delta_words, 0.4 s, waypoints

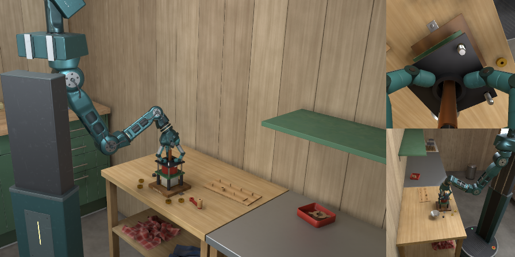R -95 773 1751, 1 100 1, -95 0 31, 43, tips 0 -31 137, 24 14 136, -26 15 137. Base. Camera 1766, 1 33 95, 100 -2 0

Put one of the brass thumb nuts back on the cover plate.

R right 6 up 15 near 3 cw 1 open 2t500500500i502501500m500501499 B500500500
